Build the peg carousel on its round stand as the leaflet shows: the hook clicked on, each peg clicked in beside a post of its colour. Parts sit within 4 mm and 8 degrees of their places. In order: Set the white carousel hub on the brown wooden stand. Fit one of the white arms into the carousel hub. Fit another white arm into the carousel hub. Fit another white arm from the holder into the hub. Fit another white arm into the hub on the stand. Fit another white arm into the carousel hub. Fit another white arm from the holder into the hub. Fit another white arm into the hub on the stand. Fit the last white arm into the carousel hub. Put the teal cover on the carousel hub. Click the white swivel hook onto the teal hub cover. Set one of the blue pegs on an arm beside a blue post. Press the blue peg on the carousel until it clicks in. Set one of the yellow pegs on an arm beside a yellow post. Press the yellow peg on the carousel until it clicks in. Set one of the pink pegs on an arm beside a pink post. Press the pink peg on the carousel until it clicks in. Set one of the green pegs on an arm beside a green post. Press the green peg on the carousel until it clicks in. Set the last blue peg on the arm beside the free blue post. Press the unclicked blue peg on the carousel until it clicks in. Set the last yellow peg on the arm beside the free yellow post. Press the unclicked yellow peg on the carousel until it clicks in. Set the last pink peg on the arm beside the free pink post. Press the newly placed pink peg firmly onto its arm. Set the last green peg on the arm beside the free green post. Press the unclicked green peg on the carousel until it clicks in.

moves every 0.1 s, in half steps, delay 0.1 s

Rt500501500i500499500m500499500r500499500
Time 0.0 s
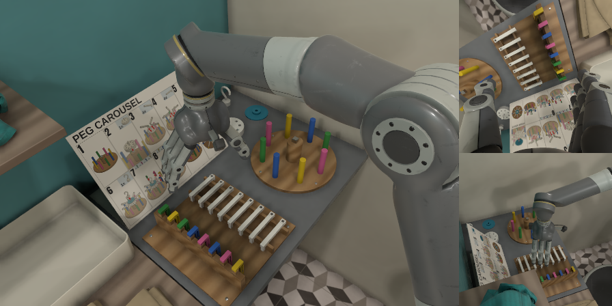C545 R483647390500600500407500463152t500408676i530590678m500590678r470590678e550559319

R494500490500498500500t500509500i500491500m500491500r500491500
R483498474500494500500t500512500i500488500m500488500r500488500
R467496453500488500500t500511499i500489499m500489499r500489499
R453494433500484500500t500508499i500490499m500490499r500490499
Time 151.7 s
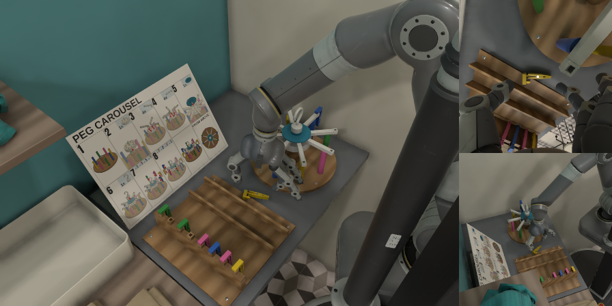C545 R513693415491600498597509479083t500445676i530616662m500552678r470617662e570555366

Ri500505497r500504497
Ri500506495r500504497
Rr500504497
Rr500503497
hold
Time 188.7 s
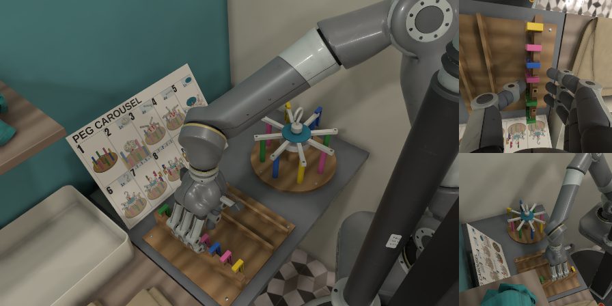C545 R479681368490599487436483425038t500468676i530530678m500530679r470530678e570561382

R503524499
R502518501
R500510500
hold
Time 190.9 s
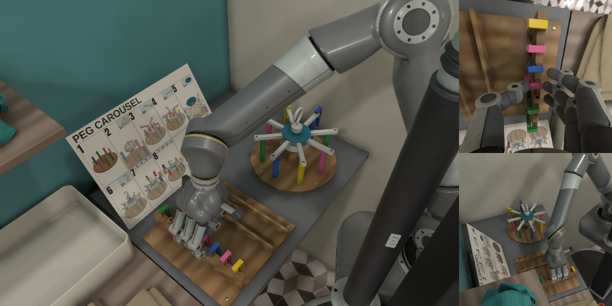C545 R479686368490599487436483425025t500476675i530530678m500525681r470530678e568563383

R502412501496540491500
R501408505492566486500
R504412514491586481500
R508424526492596479500
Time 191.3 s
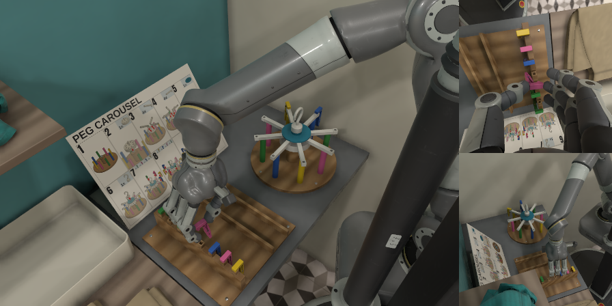C545 R479668369491599487416485447025t500477675i530530678m500525681r470530678e574557374

R514438536492598479500
R520454553494598478500
R524466565494596478500
R529482577497596477500
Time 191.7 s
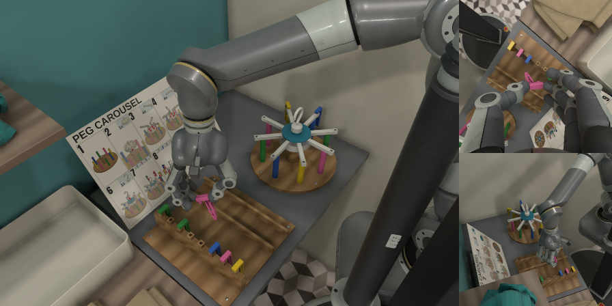C545 R482653377496599486402499519025t500477675i530530678m500525681r470530678e576554368

R534492589499596478500
R535498595501596478500
R535500595501596478500
R535502595501596478500
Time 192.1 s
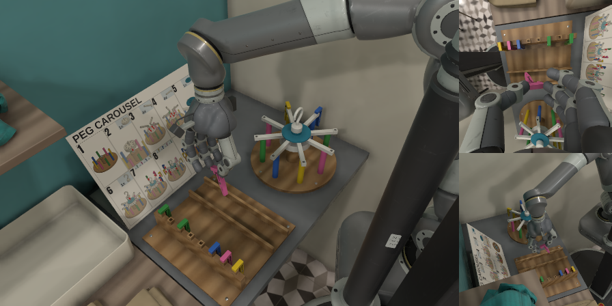C545 R489651395502599485441513580025t500477675i530530678m500525681r470530678e576555370

R535500595504596477500
R535500595507596476500
R535500595507596476500
R537500596509596477500
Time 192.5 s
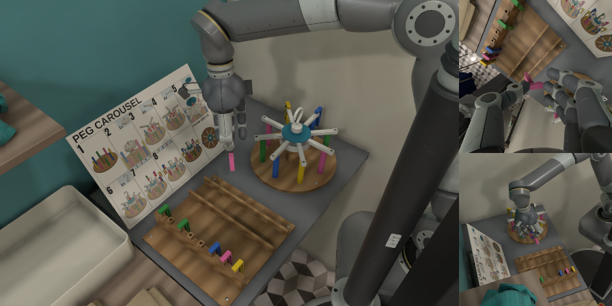C545 R497651416507598484514515598025t500477675i530530678m500525681r470530678e573558377

R537502596511594477500
R535502595511594477500
R533500594511594477500
R536500597514594476500
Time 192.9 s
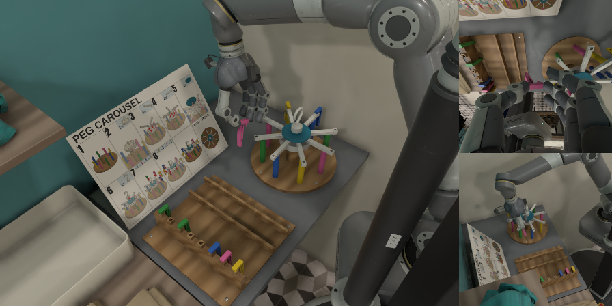C545 R505651438512598483578501563025t500477675i530530678m500525681r470530678e568563384

R535500595517594475500
R535500595517594475500
R534504592517592475500
R531514578518588478500
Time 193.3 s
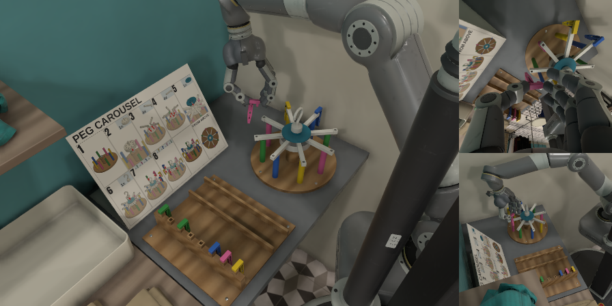C545 R513651459518597482598481494025t500477675i530530678m500525681r470530678e561572394

R523526560518580478500
R511540532513552486500
R501552510506522494500
R501556498504506498500
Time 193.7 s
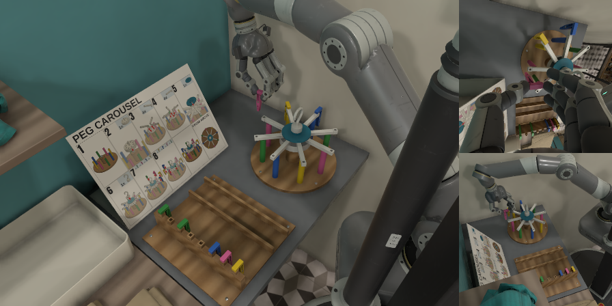C545 R518656472522596481575471441025t500477675i530530678m500525681r470530678e556582402

R501556498
R500550500
R500540500e504506509
R500522500
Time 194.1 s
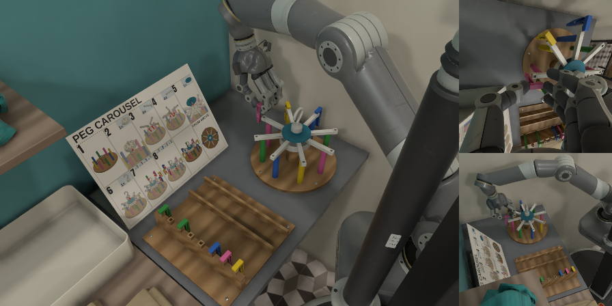C545 R518669472523596482573471438025t500477675i530530678m500525681r470530678e554584403

hold
R501500498
hold
hold
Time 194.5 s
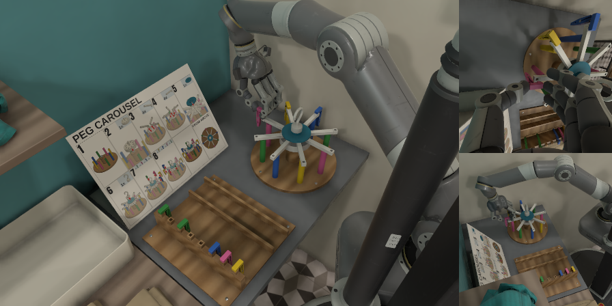C545 R518672472523596482573471438025t500477675i530530678m500525681r470530678e555584404

hold
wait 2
R502502501500502500500
R502506504500504500500
R504508505497504501500
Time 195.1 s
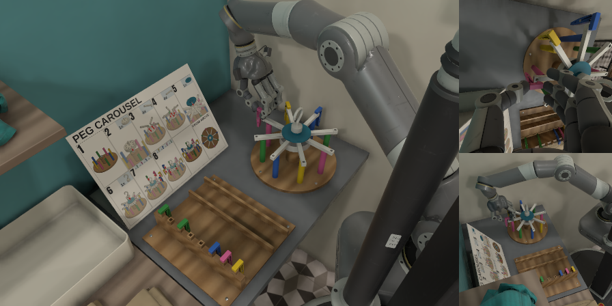C545 R518672472522596482573471437025t500477675i530530678m500525681r470530678e555584404

R502508504
R502508501500502500500
R499506497
R499506497
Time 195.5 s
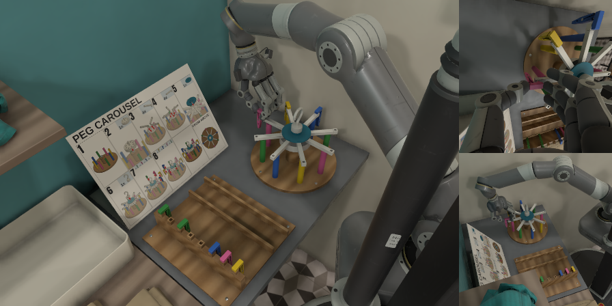C545 R519674473522596480571471436025t500477675i530530678m500525681r470530678e555586405

R501506498
R500506500
R498506499500498500500
R499506497500496500500
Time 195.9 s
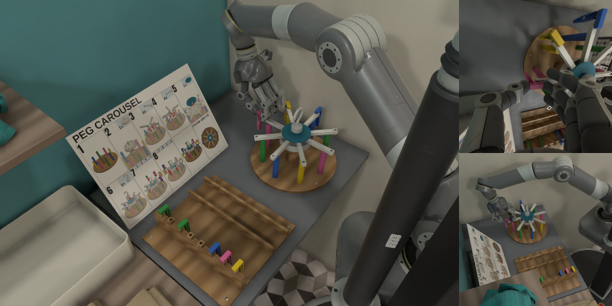C545 R518675473522596480571471436025t500477675i530530678m500525681r470530678e555586405

R499504497
hold
hold
Rt500499501m500493498
R500498500m500497499
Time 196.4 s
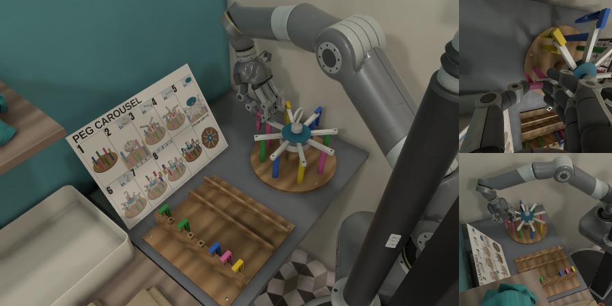C545 R518676472522596481572471438025t500477675i530530678m500525681r470530678e555586405

Rt500500499i500501500m500501500r500501500
R500496500t500499499i500502500m500503500r500502500
R500480500t500498499i500504500m500504500r500504500
R504462498502500501500t500496500i500505500m500504500r500505500
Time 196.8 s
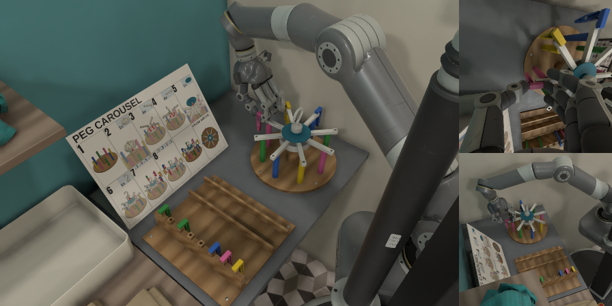C545 R518676472522596481572471438029t500475675i530530678m500527682r470530678e555586405

R522464483506498506500t500495500i500502500m500505499r500502500
R538480467508498510500t500495501i500498500m500505498r500498500
R539494465507500511500m500502497
R531506474507500508500t500497501i500497500m500500498r500497500
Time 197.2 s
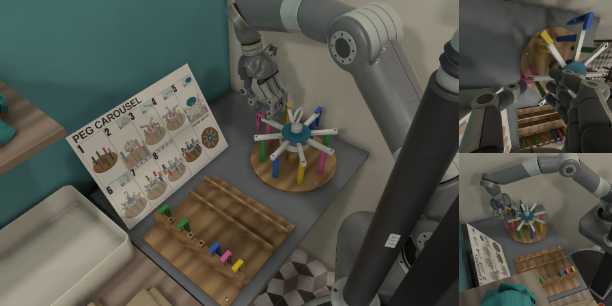C545 R522669469519597485574476437038t500470675i530533678m500532680r470533678e560576398

R518516485m500498499
R510516492
R506514494500500500500
R506518494
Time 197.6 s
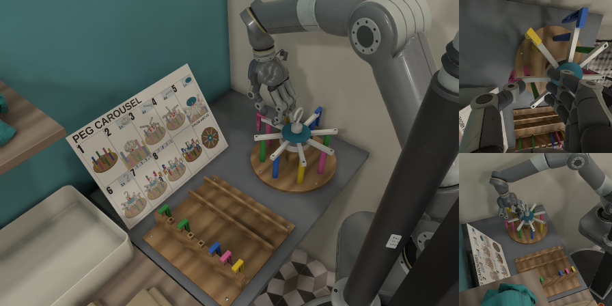C545 R527671465514598488575482436040t500468675i530531678m500531679r470531678e565570393

R505520496t500499501
R504522498t500499501
hold
hold
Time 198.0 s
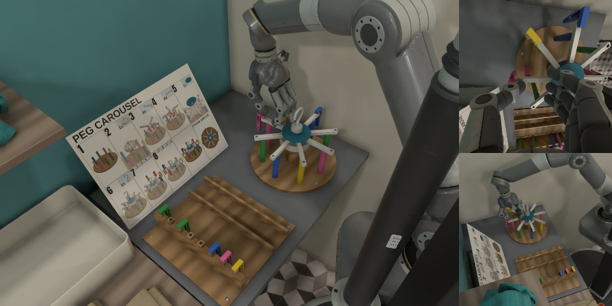C545 R527671465513599490575484436039t500469675i530530678m500531679r470530678e566569393

Rt500497502
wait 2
R505522496t500496503
R506526494
hold
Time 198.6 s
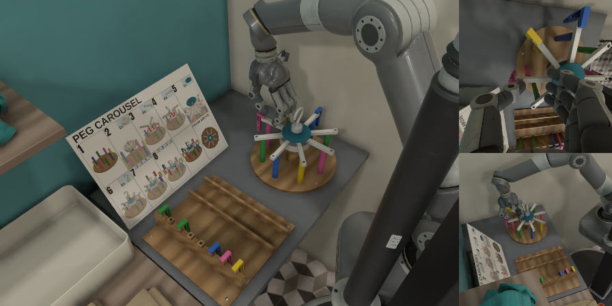C545 R527671465512599490575485436039t500469675i530530678m500531679r470530678e566569392

R505526496t500496502
hold
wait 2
R506506494t500499501i500499500m500498499r500499500
R506484494491494495500
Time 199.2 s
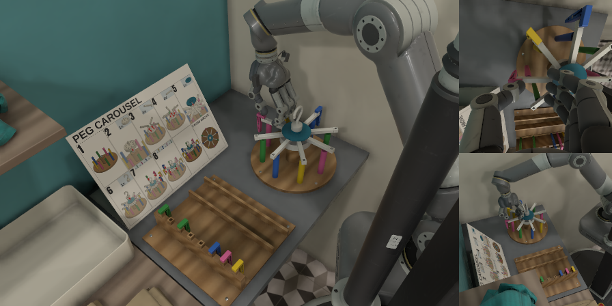C545 R527672465512599491575485436040t500468676i530530678m500531679r470530678e566569392

R499460490491472499500t500500501m500499500
R487444483490448506500t500501500
R472458461488426512500t500502499
R457486443487412514500
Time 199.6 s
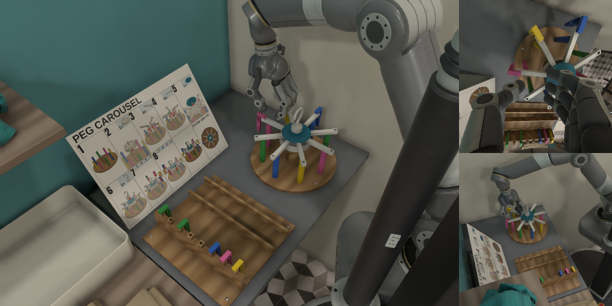C545 R526664462513598488587483454040t500467677i530530678m500530678r470530678e568567391

R450498434489406515500
R448500430490404517500
R449500429490404517500
R451500430490406517500
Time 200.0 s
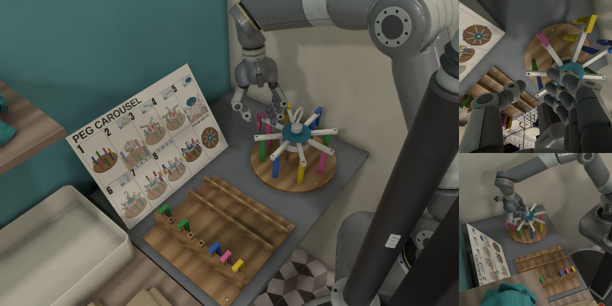C545 R516662449510599488597493523038t500469676i530530678m500530678r470530678e570563386

R450500431492406518500
R450500431492406518500
R449498429493406517500
R448500430494406518500
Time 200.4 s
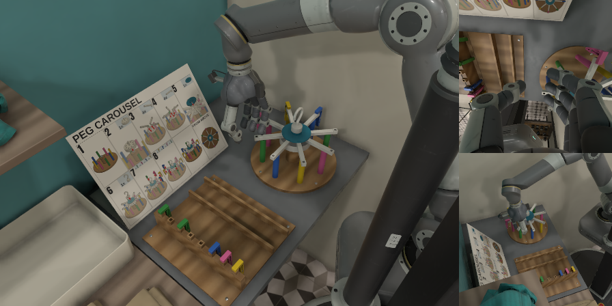C545 R504662433506599488556507582038t500469676i530530678m500530678r470530678e572561382

R450500431496406519500
R450500431497406517500
R450500431497406517500
R450500431499406518500e501502505
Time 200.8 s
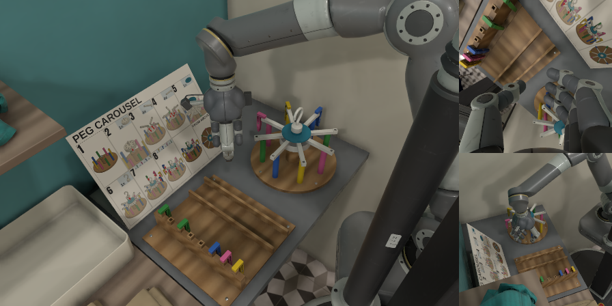C545 R493662418502599488486512598038t500469676i530530678m500530678r470530678e572560380

R450500431499406518500
R450500431501406519500
R448500430502406517500
R451500430503404518500
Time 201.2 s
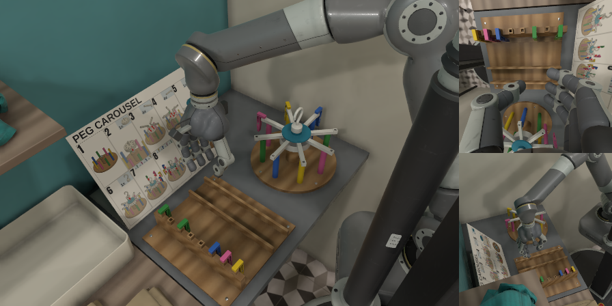C545 R481662402498599488423506563038t500469676i530530678m500530678r470530678e571560381

R450502431503404518500
R453504433503406518500
R458514441505406519500
R465526452506406517500
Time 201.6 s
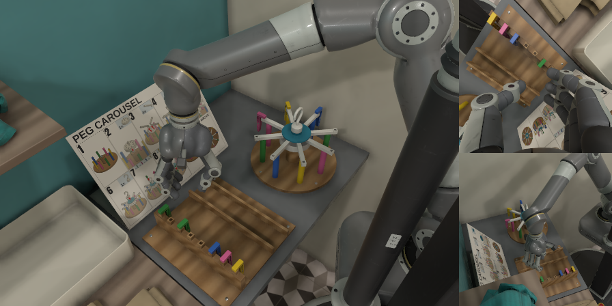C545 R470663387494599487400493495038t500469676i530530678m500530678r470530678e567563383

R479546472507410516500
R491560488507420516500
R499556497505446512500
R500540500503474506500
